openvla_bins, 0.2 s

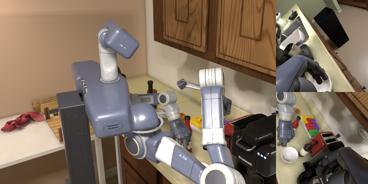R 263 108 1148, 5 92 39, 43 -38 82, 22, tips 15 29 124, 24 65 125, 6 66 125, -10 40 66, -21 39 59. L 181 260 1475, 5 92 40, -44 -34 83, 22, tips 15 -29 124, 24 -65 126, 6 -65 125, -10 -40 66, -21 -39 60. Base. Camera 971, -5 -92 -39

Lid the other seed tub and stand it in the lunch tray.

128 128 128 128 128 128 58 128 128 128 128 128 128 128 128 128 128 128 128 128 128 128 128 128 128 128 128 128 58 128 128 128 128 128 128 128 128 128 128 128 128 128 128 128 126 146 140
